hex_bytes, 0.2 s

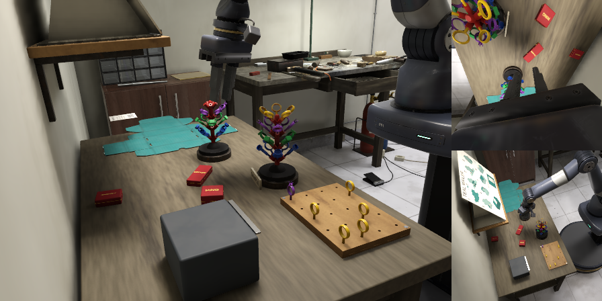R -20 157 737, -19 98 3, -68 -11 -73, 27. Base. Camera 1151, -2 36 93, 100 6 0

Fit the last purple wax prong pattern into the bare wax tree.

9508637BD7B47612FFC0C800800800
